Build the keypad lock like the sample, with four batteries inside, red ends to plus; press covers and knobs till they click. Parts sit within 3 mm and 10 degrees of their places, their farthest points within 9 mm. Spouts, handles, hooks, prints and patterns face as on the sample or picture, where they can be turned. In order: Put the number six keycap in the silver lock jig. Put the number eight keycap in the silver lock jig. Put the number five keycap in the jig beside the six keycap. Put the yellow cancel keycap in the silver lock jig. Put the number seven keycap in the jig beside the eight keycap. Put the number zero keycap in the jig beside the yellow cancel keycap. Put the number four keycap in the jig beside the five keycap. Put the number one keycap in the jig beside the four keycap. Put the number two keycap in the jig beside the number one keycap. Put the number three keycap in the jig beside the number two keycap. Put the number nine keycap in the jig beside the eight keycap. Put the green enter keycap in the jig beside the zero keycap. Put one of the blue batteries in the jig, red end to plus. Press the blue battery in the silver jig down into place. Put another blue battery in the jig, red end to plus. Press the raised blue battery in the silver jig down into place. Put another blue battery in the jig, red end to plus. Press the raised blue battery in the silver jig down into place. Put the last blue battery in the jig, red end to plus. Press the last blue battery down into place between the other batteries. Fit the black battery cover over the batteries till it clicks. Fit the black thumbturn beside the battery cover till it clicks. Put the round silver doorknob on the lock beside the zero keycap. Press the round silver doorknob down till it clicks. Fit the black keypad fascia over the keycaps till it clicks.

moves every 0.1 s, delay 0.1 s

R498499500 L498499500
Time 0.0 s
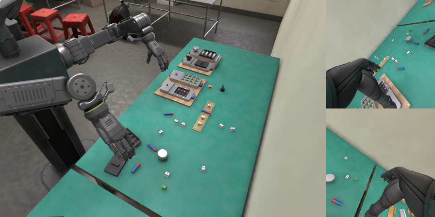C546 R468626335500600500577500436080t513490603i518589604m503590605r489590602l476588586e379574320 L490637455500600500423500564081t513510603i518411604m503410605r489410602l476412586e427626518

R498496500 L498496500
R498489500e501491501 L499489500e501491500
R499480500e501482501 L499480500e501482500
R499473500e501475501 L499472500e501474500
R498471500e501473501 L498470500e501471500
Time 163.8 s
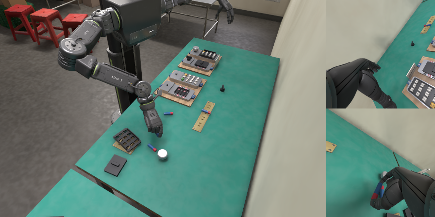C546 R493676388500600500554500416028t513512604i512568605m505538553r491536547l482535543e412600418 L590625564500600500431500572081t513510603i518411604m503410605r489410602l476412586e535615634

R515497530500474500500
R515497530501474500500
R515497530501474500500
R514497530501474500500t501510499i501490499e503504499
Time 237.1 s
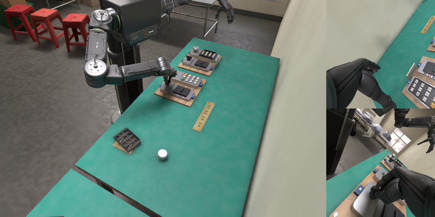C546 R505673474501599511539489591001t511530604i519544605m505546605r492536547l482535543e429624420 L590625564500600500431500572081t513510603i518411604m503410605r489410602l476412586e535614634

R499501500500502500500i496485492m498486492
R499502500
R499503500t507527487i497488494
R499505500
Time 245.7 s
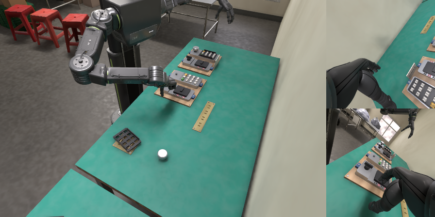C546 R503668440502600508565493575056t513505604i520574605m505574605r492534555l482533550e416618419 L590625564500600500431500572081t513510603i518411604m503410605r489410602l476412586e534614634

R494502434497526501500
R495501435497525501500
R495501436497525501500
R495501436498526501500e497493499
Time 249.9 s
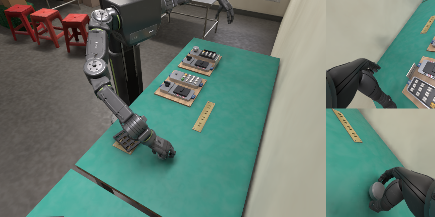C546 R499683362500600500599500484044t513511604i520567605m505569605r492534555l482533550e431622420 L590625564500600500431500572081t513510603i518411604m503410605r489410602l476412586e534614634

Rt499500500i500501500m500501500
R499498501t501509498i499498499m500500499r500500499l500500499
R499489501t502518496i499494499m500495498r500500497l500500498e496492498
R500479504t502521495i499490498m499491497l501500498e490487496
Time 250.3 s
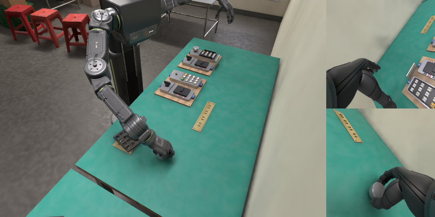C546 R499683362500600500599500485037t513515604i520565605m505566605r492534555l482533549e431622420 L590625564500600500431500572081t513510603i518411604m503410605r489410602l476412586e534614634

R502473518t502518496i499489498m499490497r500500498l501500498e476484494
R504473536t502520495i499486497m500487497r500500498l501500498e463482495
R506479554i499487498m500488498r500500498l500500498e457481497
R507485565t502521495m500489498r500500498l500500498
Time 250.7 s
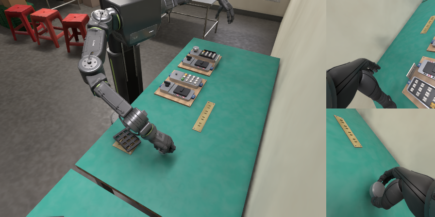C546 R500676368499600499599501485035t513516604i520564605m505564605r492534552l483533547e421616418 L590625564500600500431500572081t513510603i518411604m503410605r489410602l476412586e534614634

R508489570r500500498l500500498
R509491572
R509491572r500500498l500501498
R509491573
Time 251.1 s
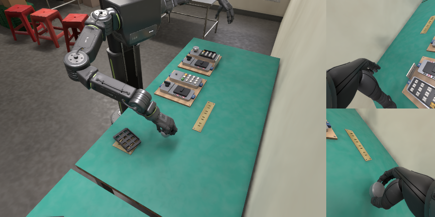C546 R503672389499600499599500485035t513515604i520563605m505564605r492534550l482533545e412612419 L590625564500600500431500572081t513510603i518411604m503410605r489410602l476412586e534614634

R509492572501500499500
R509492572r500501499l500501499
R509492572
R509492571
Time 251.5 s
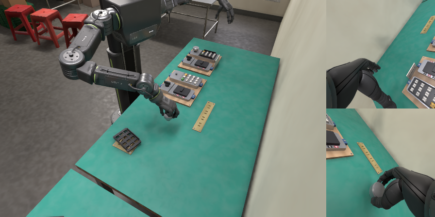C546 R506670412500600499599500484035t513515604i520563605m505564605r492534548l482534543e410612419 L590625564500600500431500572081t513510603i518411604m503410605r489410602l476412586e534614634

R510491571501500500500e515503498
R510491571r499501499l500501500e522504498
R510491571e528505498
R509492571e531507498
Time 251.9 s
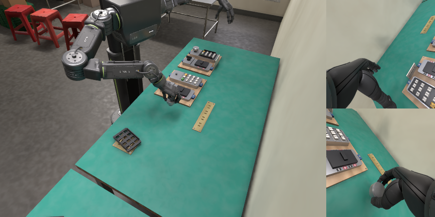C546 R509668434500600500599500484035t513515604i520563605m505564605r492535547l482535543e415613418 L590625564500600500431500572081t513510603i518411604m503410605r489410602l476412586e534614634

R509492570e536509499
R508492570e544510502
R509492570e549511504
R509491571500501499500e557504506
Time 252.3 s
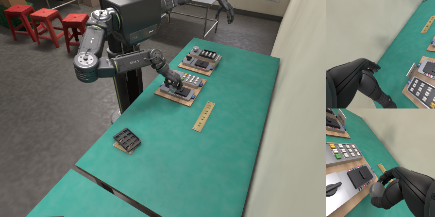C546 R513665456500600500599500484035t513515604i520563605m505564605r491535547l482535543e428616419 L590625564500600500431500572081t513510603i518411604m503410605r489410602l476412586e535614634

R509491571e566492510
R509491571501501500500e573476514
R508492570501500500500e577466522
R508495568e578462531
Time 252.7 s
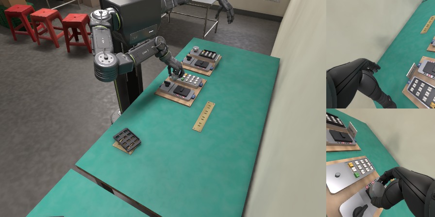C546 R516663479500600500599500483035t513515604i520563605m505564605r491535547l482535543e450612422 L590625564500600500431500572081t513510603i518411604m503410605r489410602l476412586e535614634

R506503562e571465535
R505513552e561474537
R503521535e544481531
R501523518e527488521
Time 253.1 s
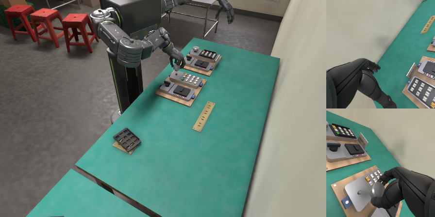C546 R519665498500600500599500483035t513515604i520563605m505564605r491535547l482535543e471602433 L590625564500600500431500572081t513510603i518411604m503410605r489410602l476412586e535614634

R499517506e514493513
R498510501
hold
hold
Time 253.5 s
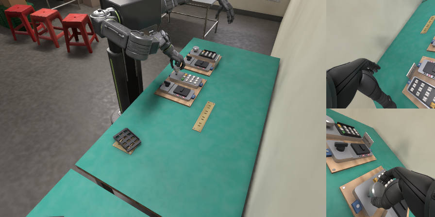C546 R519670501500600500599500483035t513515604i520563605m505564605r491535547l482535543e474601436 L590625564500600500431500572081t513510603i518411604m503410605r489410602l476412586e535614634

hold
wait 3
R498499499
hold
hold
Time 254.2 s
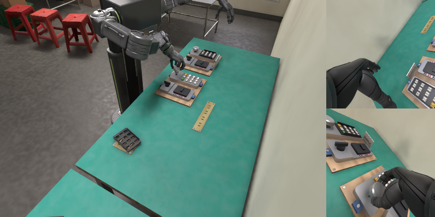C546 R519670500500600501599500484035t513515604i520563605m505564605r491535547l482535543e474601436 L590625564500600500431500572081t513510603i518411604m503410605r489410602l476412586e535614634

hold
R499499500499500500500
R498500500
R498502500498500500500
R498504500
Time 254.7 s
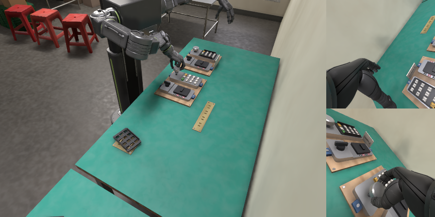C546 R519670500500600500599500484035t513515604i520563605m505564605r491535547l482535543e474600436 L590625564500600500431500572081t513510603i518411604m503410605r489410602l476412586e535614634

R498505500
R499505500
R499505500
R499505500
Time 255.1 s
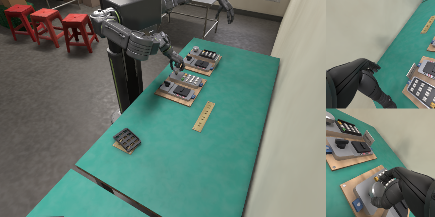C546 R519672500500600499599500483035t513515604i520563605m505564605r491535547l482535543e474602436 L590625564500600500431500572081t513510603i518411604m503410605r489410602l476412586e535614634

R499506501
R499506501
R499506500
hold
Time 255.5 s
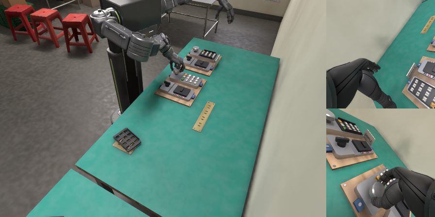C546 R519674500500600499599500483035t513515604i520563605m505564605r491535547l482535543e475604436 L590625564500600500431500572081t513510603i518411604m503410605r489410602l476412586e535614634

hold
R498500500
hold
hold
hold
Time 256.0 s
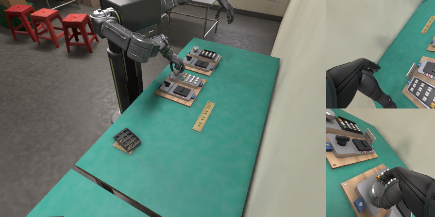C546 R519675500500600499599500484035t513515604i520563605m505564605r491535547l482535543e475604436 L590625564500600500431500572081t513510603i518411604m503410605r489410602l476412586e535614634

R499502500t501526493i498486497m500488497r500501500
R499504500t502529491i498484496m500486496
R499506500t502530490
R499508500
R498509500
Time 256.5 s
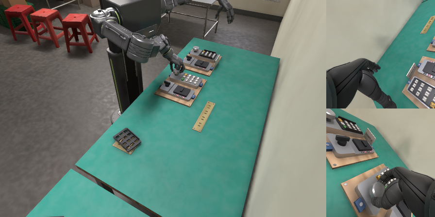C546 R519675500500600499599500483035t513516604i520563605m505564605r491536547l482536543e475605436 L590625564500600500431500572081t513510603i518411604m503410605r489410602l476412586e535614634

R498511500
R498512500
R498513500
hold
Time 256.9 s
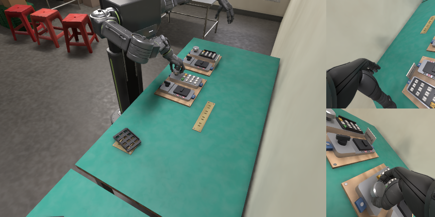C546 R519677501500600499599499484034t512516604i520563605m505564605r491536547l482536543e475606437 L590625564500600500431500572081t513510603i518411604m503410605r489410602l476412586e535614634

hold
hold
hold
R499509499
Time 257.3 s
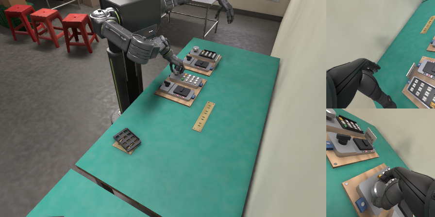C546 R519677501501600498599499484034t512516604i520563605m505564605r491536547l482536543e475606437 L590625564500600500431500572081t513510603i518411604m503410605r489410602l476412586e535614634

R499510499
hold
R498511498
R500505498t503528490i499486497m499487496
Rt501520494
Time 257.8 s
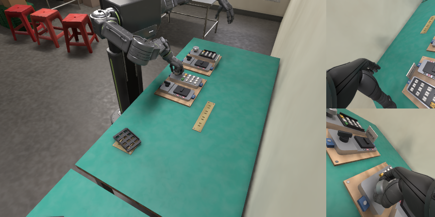C546 R519680501500600499599500484017t514526602i519555603m505556603r491536547l482536543e475608437 L590625564500600500431500572081t513510603i518411604m503410605r489410602l476412586e535614634

Rt500518494i499490498m500491497
Rt499516495i499491498m500492498
Rt499513497i499494499m500494499
Rt498510498i499495499m500495499
